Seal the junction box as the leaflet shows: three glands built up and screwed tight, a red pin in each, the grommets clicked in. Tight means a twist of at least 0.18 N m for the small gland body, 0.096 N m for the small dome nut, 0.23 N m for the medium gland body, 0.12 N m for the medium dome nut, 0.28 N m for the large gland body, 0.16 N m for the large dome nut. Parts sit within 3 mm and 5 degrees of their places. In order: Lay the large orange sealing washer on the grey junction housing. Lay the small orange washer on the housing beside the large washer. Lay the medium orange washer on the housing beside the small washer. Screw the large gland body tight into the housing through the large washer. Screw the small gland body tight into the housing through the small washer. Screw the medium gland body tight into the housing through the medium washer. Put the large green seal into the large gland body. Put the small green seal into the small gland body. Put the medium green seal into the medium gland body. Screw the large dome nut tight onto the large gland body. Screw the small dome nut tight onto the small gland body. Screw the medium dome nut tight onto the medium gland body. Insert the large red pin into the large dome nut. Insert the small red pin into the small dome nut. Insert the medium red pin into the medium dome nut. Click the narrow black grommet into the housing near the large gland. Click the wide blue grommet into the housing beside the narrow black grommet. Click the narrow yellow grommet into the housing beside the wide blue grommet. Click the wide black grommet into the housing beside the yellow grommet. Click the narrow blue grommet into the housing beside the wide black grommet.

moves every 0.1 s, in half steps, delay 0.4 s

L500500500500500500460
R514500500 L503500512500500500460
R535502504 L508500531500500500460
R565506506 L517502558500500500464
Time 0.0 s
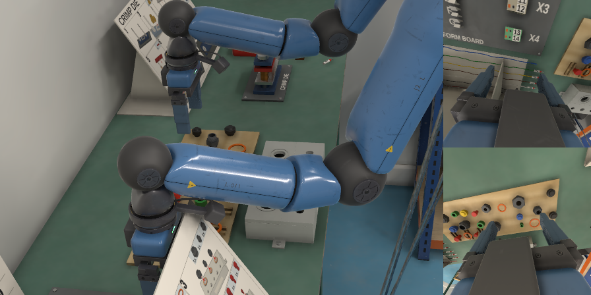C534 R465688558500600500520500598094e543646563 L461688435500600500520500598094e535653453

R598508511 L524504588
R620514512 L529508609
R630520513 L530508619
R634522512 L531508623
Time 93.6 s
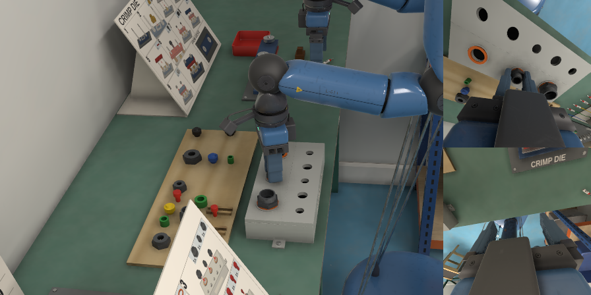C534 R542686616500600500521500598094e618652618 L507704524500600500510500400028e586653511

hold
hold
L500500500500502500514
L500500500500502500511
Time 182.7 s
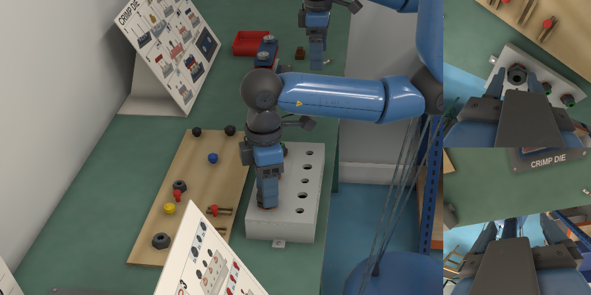C534 R542686615500600500521500598094e618652618 L503701503500600500475500597050e582653512

L500498500500500500460
L500500500500502500460
L500500500500506500500
L500500500500522500461
L500500500500544500500
L500500500500574500500
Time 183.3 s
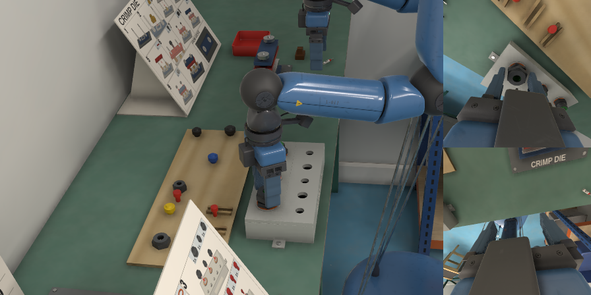C534 R542686615500600500521500598094e618652618 L503701503500600500471500596045e582653512

L500500500500598500500
L500500500500608500500
L500500500500610500500
L500500500500608500500
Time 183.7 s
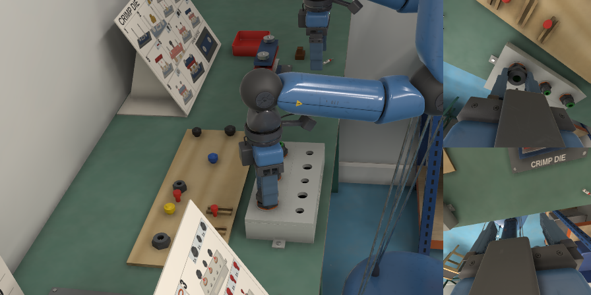C534 R542686615500600500521500598094e618652618 L503701503500600500496500600038e582653512

L500500500500608500500
L500500500500610500500
L500500500500608500500
L500500500500596500500
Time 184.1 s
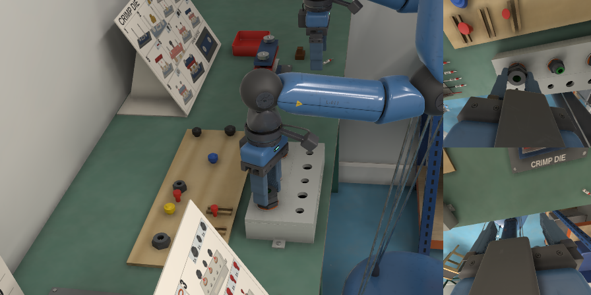C534 R542686615500600500521500598094e618652618 L503701503500600500571500570038e582653512

L500500500500582500500
L500500500500566500500
L500500500500552500500
L500500500500542500500
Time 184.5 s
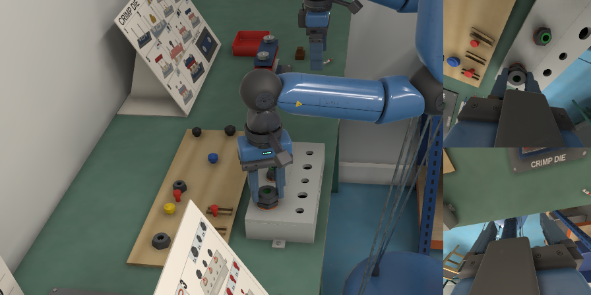C534 R542686615500600500521500598094e618652618 L503701503500600500600500496038e582653512

L500500500500532500500
L500500500500524500500
L500500500500520500500
L500500500500518500500
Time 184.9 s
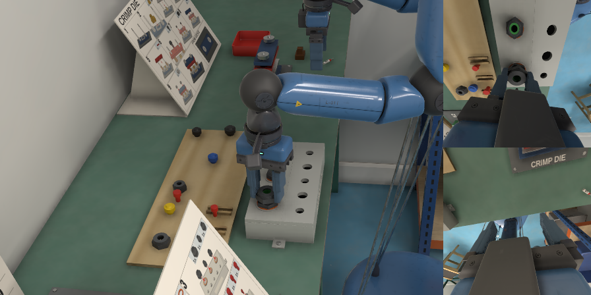C534 R542686615500600500521500598094e618652618 L503701503500600500587500451038e582653512

L500500500500516500500
L500500500500512500500
L500500500500512500500
hold
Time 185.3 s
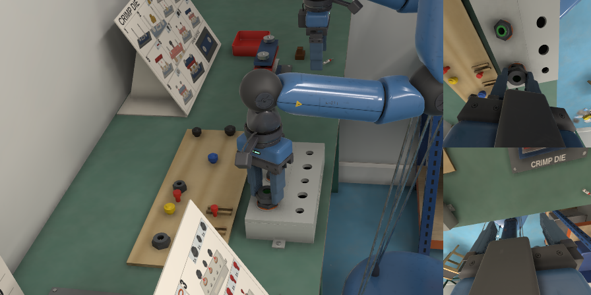C534 R542686615500600500521500598094e618652618 L503701503500600500577500437038e582653512

hold
L502500500500506500514
L502500500500506500507
hold
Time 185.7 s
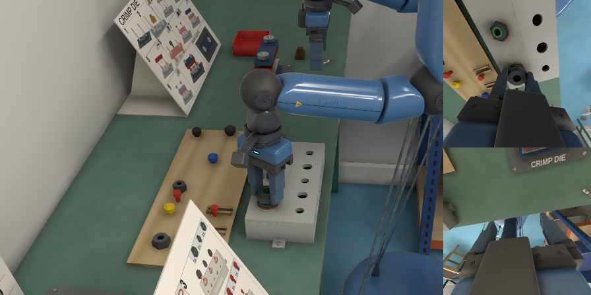C534 R542686615500600500521500598094e618652618 L503701503500600500573500432039e582653512

hold
hold
hold
L498496500
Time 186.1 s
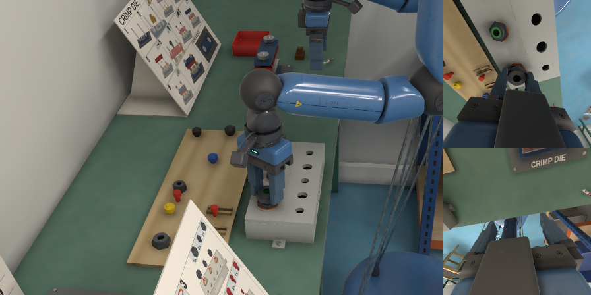C534 R541686616500600500521500598094e618652618 L503701503500600500572500431052e582653512

L498482500
L498468502500498500500
L493470507500492500500
L481480512500484500500
